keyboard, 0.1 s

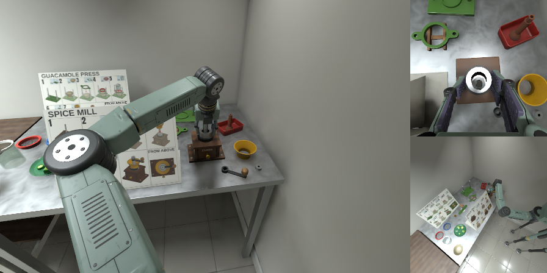R 2 409 602, -3 93 38, 100 0 9, 52. Base. Head -7 37. Camera 541, 0 60 80, 100 0 0

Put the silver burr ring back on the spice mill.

> f2 x13
